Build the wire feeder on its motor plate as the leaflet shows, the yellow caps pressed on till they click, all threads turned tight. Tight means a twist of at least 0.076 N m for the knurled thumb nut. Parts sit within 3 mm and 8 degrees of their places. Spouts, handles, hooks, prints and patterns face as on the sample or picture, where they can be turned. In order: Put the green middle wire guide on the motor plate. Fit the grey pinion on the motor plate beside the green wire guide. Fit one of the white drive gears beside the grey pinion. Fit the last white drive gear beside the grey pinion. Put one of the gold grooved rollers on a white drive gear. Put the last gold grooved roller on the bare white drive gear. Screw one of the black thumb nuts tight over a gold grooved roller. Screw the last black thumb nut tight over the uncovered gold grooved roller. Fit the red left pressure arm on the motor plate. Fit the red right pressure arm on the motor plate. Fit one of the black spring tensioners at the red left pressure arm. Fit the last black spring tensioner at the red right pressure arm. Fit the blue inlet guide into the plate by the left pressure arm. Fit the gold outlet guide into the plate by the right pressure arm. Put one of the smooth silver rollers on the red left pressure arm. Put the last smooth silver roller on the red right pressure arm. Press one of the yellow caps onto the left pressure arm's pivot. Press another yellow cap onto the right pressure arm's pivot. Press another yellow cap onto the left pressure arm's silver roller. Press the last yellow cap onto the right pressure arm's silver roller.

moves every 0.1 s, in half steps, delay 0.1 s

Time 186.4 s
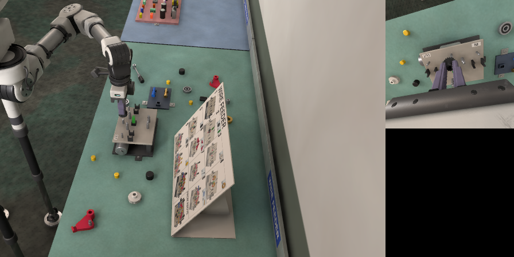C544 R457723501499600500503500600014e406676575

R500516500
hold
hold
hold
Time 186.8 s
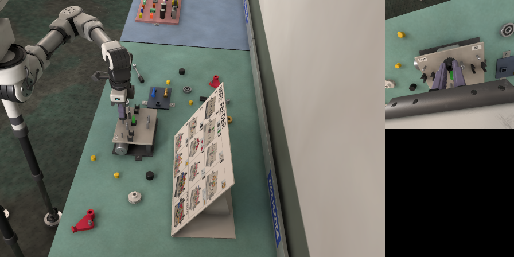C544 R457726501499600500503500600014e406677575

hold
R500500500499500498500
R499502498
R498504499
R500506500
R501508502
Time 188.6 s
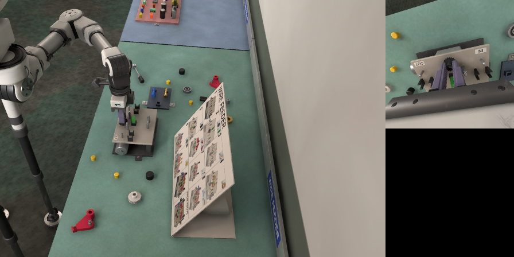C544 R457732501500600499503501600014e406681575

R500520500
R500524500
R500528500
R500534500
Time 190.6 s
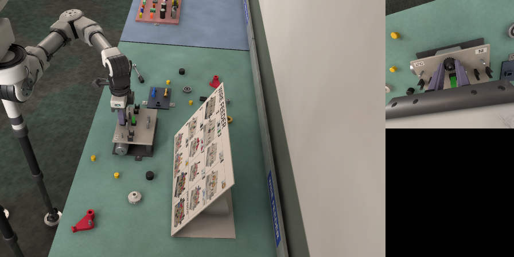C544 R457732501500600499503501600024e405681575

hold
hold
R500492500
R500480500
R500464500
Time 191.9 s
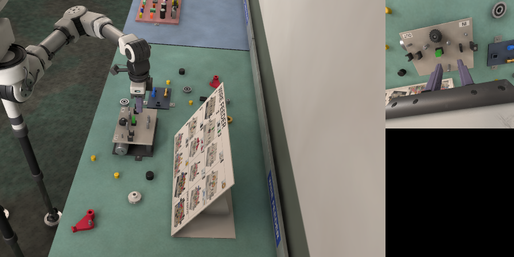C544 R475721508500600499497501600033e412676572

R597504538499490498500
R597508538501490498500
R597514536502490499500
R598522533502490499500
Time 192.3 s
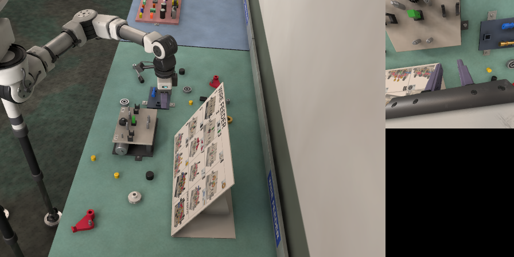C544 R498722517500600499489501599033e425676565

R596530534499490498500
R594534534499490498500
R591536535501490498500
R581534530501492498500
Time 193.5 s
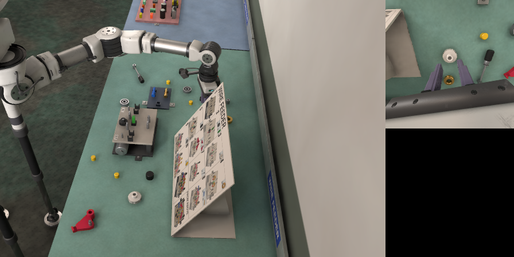C544 R532735529501600499478501598033e444682549

R502538499
R502544499
R502542499
R500536500
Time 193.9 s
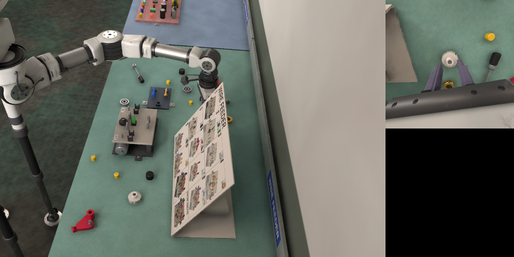C544 R532743529501600499478501598033e444686549

R500528500
R500518500
R500508500
hold
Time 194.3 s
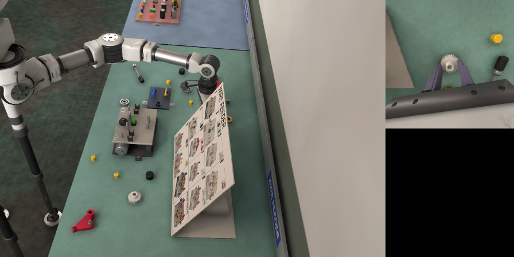C544 R532747529501600499478501598033e444688549

hold
R500500500501500502479
hold
hold
hold
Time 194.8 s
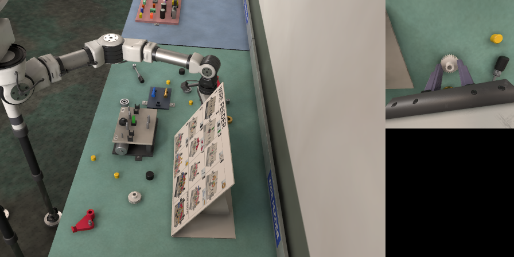C544 R532747529500600500478500598033e444688548

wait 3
R500500500500500500494
hold
hold
R500490500
R498476501
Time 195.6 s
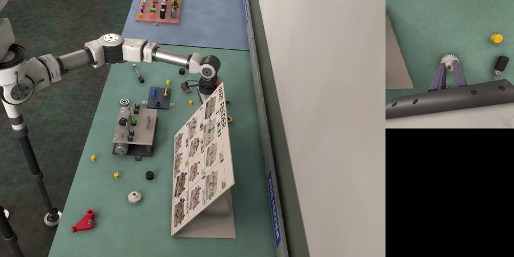C544 R532747529500600500478500598016e444688548

R489454497499498498500
R475436492
R455428487498498501500
R435430481499496502500
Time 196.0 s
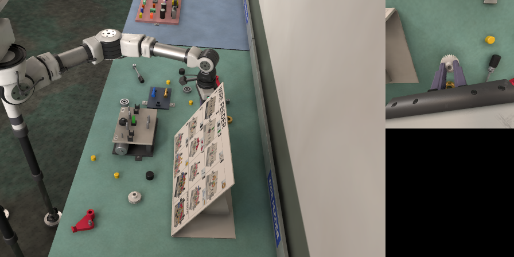C544 R529737528501600499478501597016e440682553

R419438477
R410446475501496502500
R406454474
R403460473499496502500
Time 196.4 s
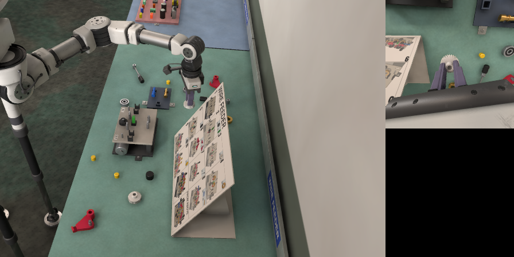C544 R511724523501600500475500597016e429675562

R401468471498496501500e440492539
R398476470500496500500
R396488470501496502500
R396494468499496502500
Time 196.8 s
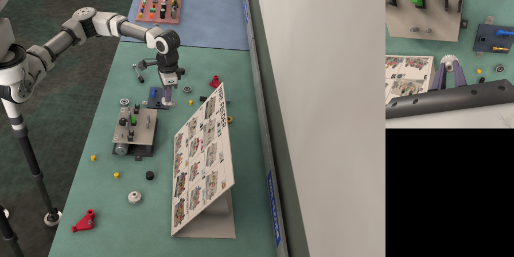C544 R490718516501600500472500596016e416673569

R398498470499496502500
R401502471499496502500
R416510475
R439518481498498501500
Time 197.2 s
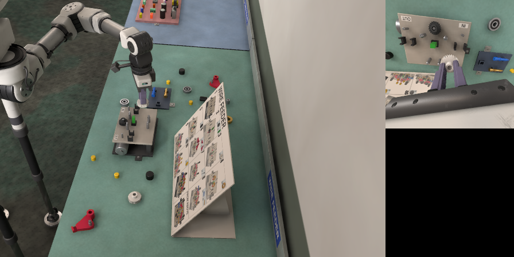C544 R472717511501600500470500595016e408672573

R464522489
R484522494
R495514497
hold
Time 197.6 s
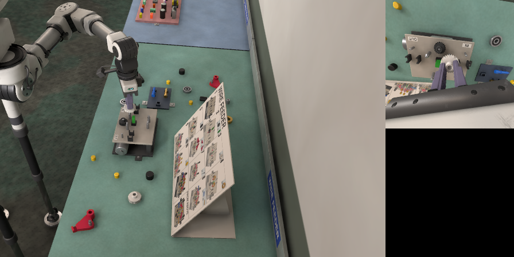C544 R462721508501600499469501595016e403675575

hold
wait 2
R501502502502500501500
R501504502
R500504500
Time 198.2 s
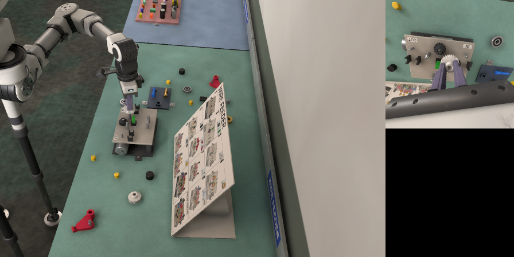C544 R462722508500600500469500595016e403675575

R500506500
R500508500
R500510500
R500510500
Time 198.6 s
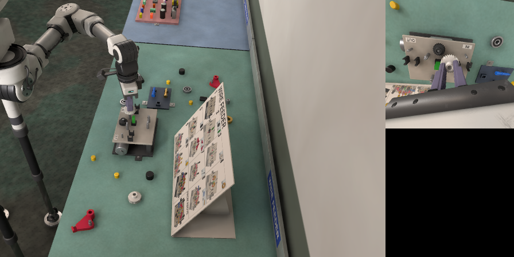C544 R462724508500600500469500595016e403675575

R498510501
R498510501
R500510500
R500510500
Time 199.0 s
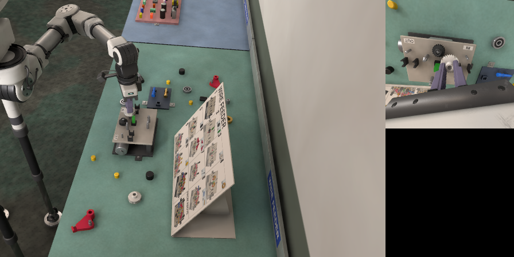C544 R462726508500600500469500595016e403677576

R500512500
R500512500
R500510500
R500510500
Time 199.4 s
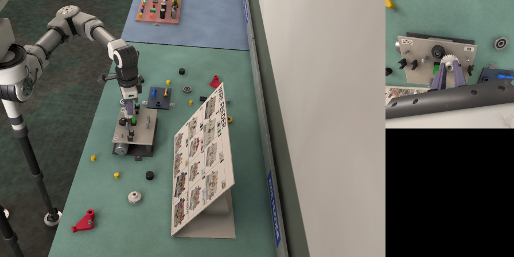C544 R462728508500600500469500595016e403678576

R500510500
R500510500
R500510500
R500510500
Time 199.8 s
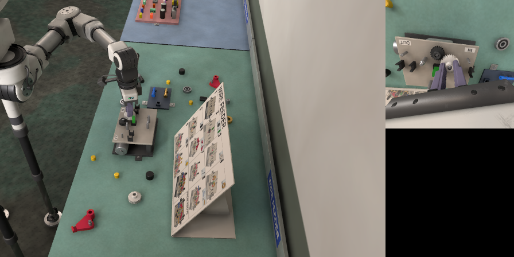C544 R462730508500600500469500595016e403678576

R500510500
R500512500
hold
R500506500
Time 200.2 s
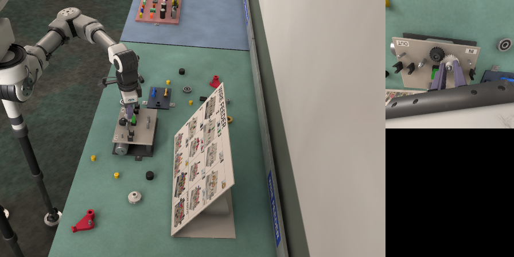C544 R462732508500600500469500595016e403680576

hold
hold
R500500500
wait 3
R500500500500500500510
R500500500500500500506
hold
hold
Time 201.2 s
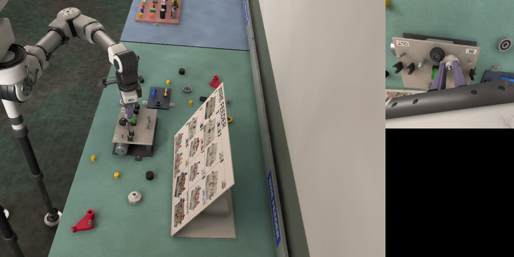C544 R462732508500600500469500595016e403679576

hold
hold
R500498500
R501492502
R501478502
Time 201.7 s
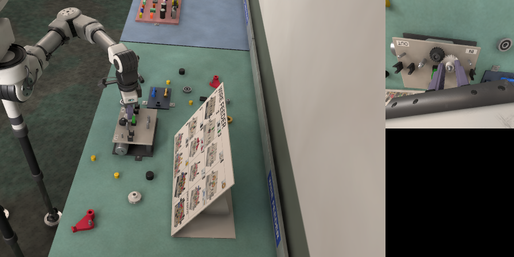C544 R462732508500600500469500595022e403679576

R500460500
R502452491
R503460474
R508474454500500500510
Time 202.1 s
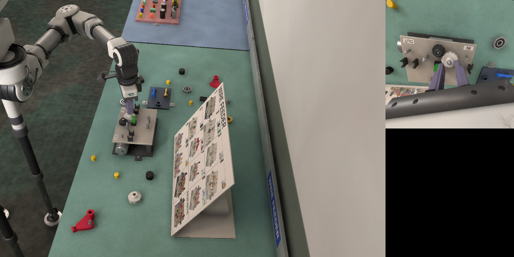C544 R462725508500600500469500595022e404676575

R512486428
R515494411
R516498400
R518500398
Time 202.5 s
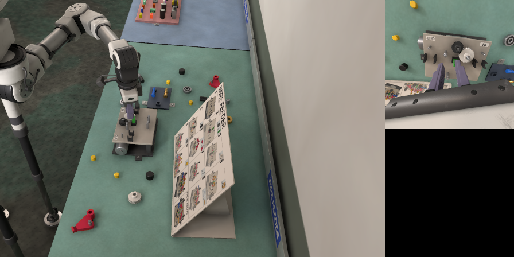C544 R465721494500600500469500595031e416671569

R517502396
R517504396
R515506396
R516512398
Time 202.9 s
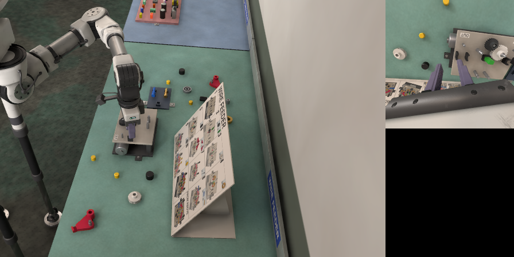C544 R468721472500600500469499595032e435668555

R516520400
R516528400
R517534402
R514536409
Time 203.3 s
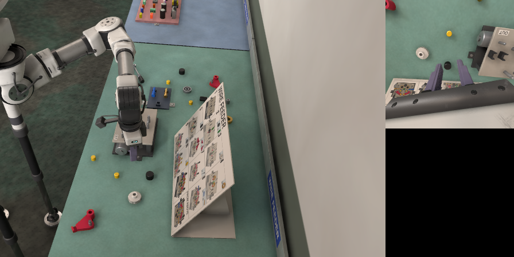C544 R472726448499600500469499595032e452668533

R511534420
R510526437
R507516457
R504510476
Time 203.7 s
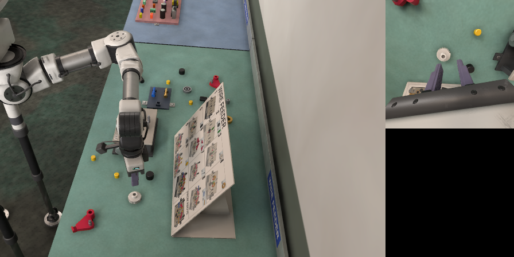C544 R475733433499600500469499595032e458671520

R501504489
hold
hold
hold
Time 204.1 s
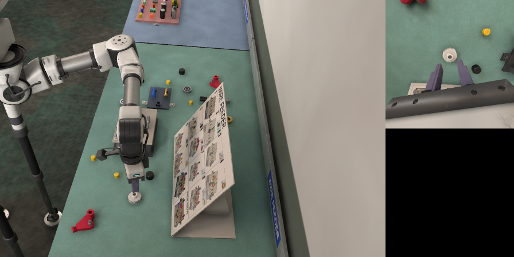C544 R475734430500600500469500595032e459671519

R501512502
R500526500
R500538500
R500544500
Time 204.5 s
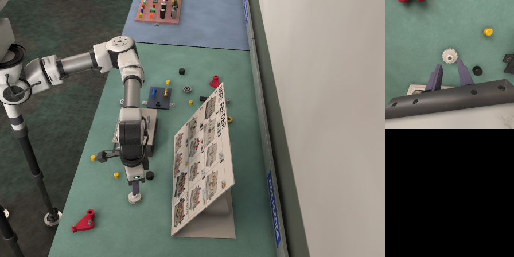C544 R475738430500600500469500595032e459673519

R500544500
R498538501
R498528501
R500518500
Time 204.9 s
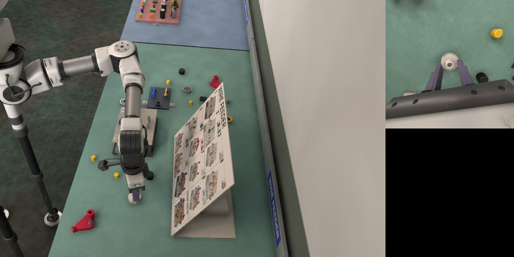C544 R475746431500600500469500595032e460677519

R500510500
hold
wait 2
R500498500500500500480
hold
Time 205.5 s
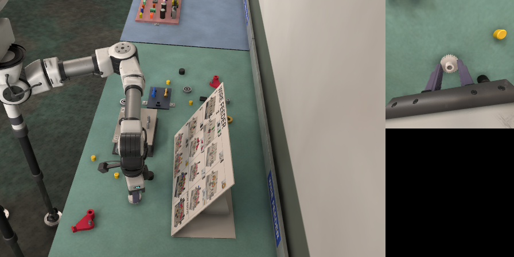C544 R475748431500600500469500595032e460678519

hold
hold
hold
hold
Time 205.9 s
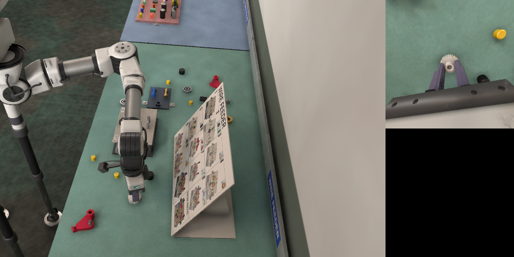C544 R475747431500600500469500595017e460678519

hold
R500500500500500500493
R500500500500500500504
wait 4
R500490500
R501474502
R497452513
R495434528
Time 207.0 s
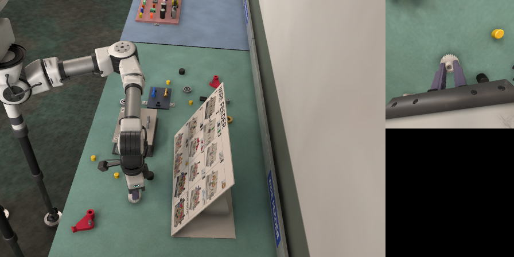C544 R475744431500600500469500595017e459675520

R491426552
R484426571
R482434586
R480444595
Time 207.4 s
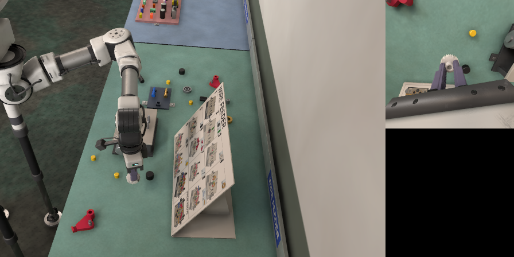C544 R473730441500600500469500595017e454669529

R480454601
R480462603
R479474605
R480484607
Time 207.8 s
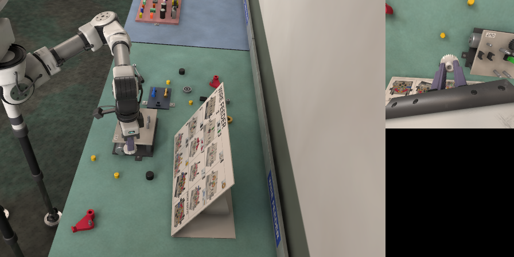C544 R469720461500600500469500595017e441665547

R480492609
R479496605
R481506588
R487516568
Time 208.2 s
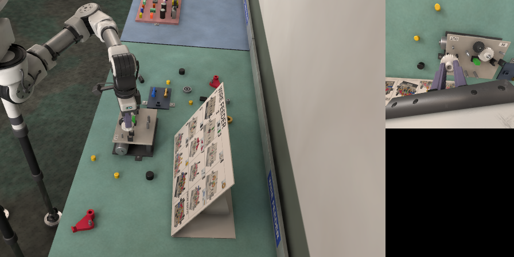C544 R464717484500600500469501595017e423668564

R493524541
R497524518
R499514504
hold
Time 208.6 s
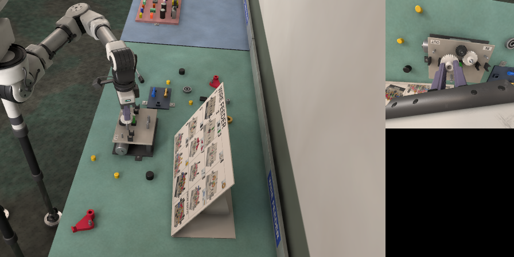C544 R462721494500600500469500595017e415672570

hold
hold
R499502498
R499502498498500501500
R500502500
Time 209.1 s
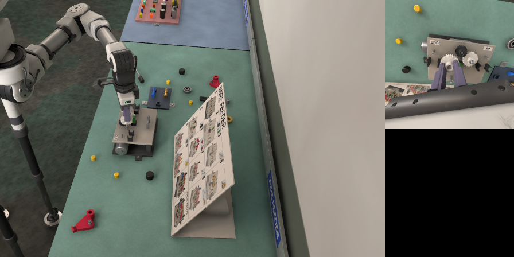C544 R462722494500600500469500595017e415672570

R500504500
R500506500
R500508500
R500510500
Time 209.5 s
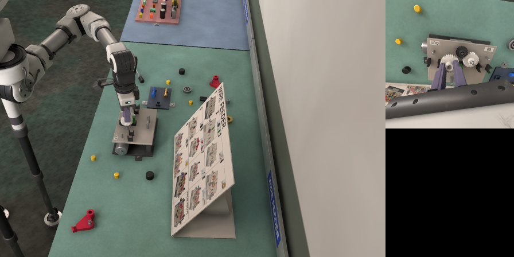C544 R462723494500600499469501595017e415673570

R500510500
R500510500
R500510500
R500510500
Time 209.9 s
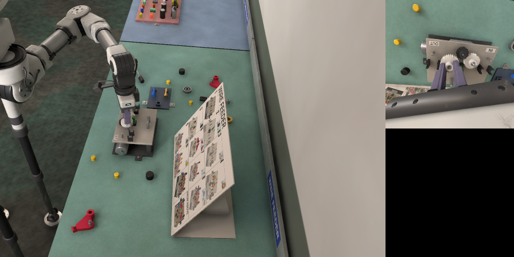C544 R462726494500600499469501595017e415674571

R500510500
R500510500
R500510500
R500512500
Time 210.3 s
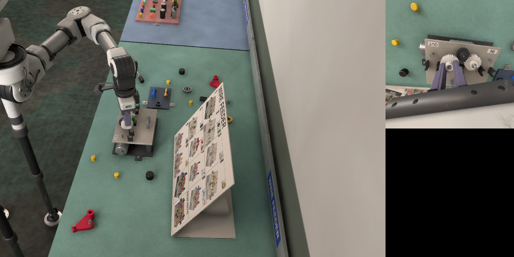C544 R462728494500600499469501595017e415675571

R500512500
R500510500
R500510500
R500510500
